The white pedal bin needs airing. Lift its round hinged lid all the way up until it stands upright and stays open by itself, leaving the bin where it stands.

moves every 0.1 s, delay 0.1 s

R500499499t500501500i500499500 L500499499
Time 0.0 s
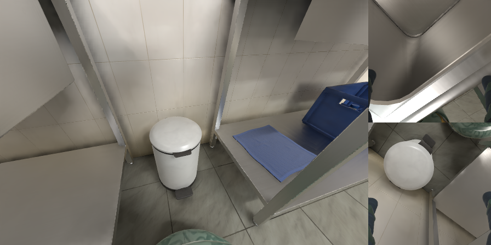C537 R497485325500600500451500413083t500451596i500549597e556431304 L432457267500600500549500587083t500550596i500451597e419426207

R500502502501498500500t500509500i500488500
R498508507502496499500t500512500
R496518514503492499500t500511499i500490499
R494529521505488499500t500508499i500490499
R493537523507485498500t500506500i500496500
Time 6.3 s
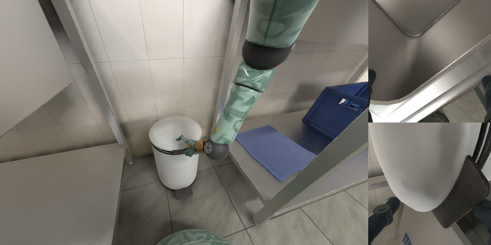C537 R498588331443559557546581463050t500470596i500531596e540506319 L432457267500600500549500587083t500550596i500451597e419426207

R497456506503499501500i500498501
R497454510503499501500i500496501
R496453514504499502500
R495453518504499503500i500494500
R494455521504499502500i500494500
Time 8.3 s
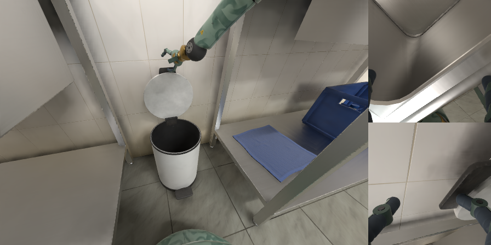C537 R480527391433535566536592487047t500470596i500528596e542468330 L432457267500600500549500587083t500550596i500451597e419426206

R498499507
R499499503501500500500
hold
hold
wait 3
R500498498
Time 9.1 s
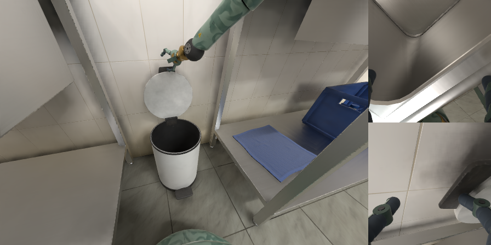C537 R479528394433535566536593488048t500470596i500529596e541472330 L432457267500600500549500587083t500550596i500451597e419426206

hold
hold
hold
R502496495t500489500i500512500
R505494489t500481500i500520500
R508490480t500483500i500518500
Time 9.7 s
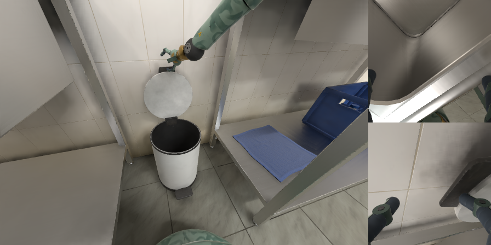C537 R480527393433535566536593488053t500467596i500531597e541470330 L432457267500600500549500587083t500550596i500451597e419426206

R510487473t500491500
R512485469t500497500
R513485468
R512485469
R511486471e506479490
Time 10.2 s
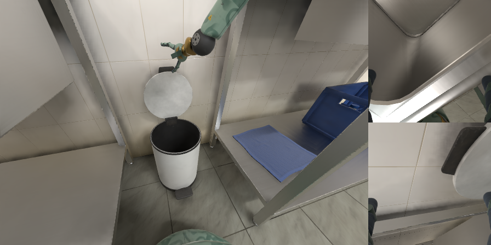C537 R485521380433535566536593488083t500450596i500549597e544455327 L432457267500600500549500587083t500550596i500451597e419426206

R509489478e505486492
R506493486e501491496
R503496493
R501498497
hold
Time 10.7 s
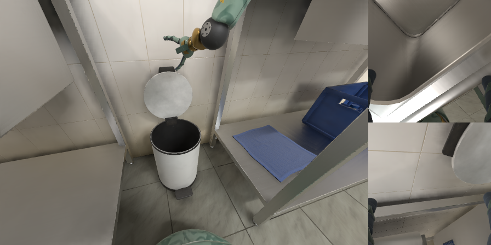C537 R489516370433535566536593488083t500450596i500549597e545447324 L432457267500600500549500587083t500550596i500451597e419426207

hold
hold
hold
hold
hold
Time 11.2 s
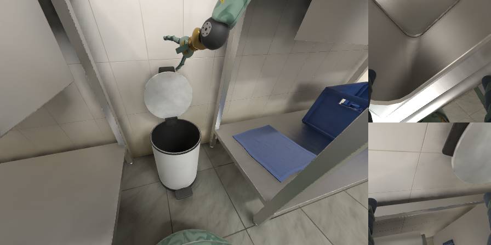C537 R489516370433535566536593488083t500450596i500549597e545447324 L432457267500600500549500587083t500550596i500451597e419426207

hold
hold
